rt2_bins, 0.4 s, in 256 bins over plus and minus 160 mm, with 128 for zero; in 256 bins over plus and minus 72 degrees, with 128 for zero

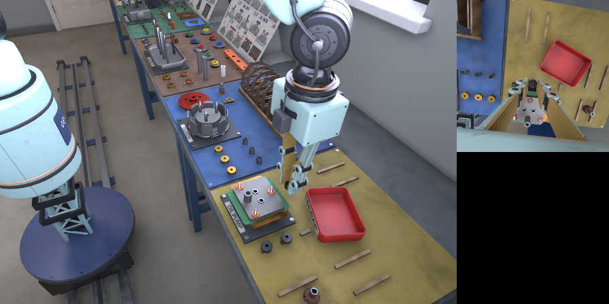R 653 -597 73, 0 -1 -100, 1 -100 1, 24. Camera 344 -944 584, 29 66 -69, 92 -40 0

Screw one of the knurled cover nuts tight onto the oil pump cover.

0 123 128 166 129 128 163 228
